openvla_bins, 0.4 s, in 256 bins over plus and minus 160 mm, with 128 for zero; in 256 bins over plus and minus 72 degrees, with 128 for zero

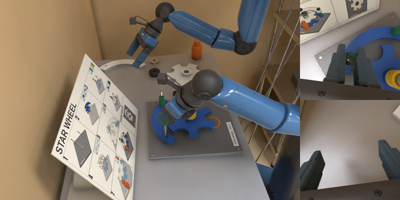R -68 -170 1204, -56 73 38, -29 -60 74, 89. L 42 48 908, -44 38 81, 60 -55 58, 18. Base. Camera 1611, -7 -76 -65

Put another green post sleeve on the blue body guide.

128 128 128 128 128 128 241 128 133 132 128 128 128 0 128 128 128
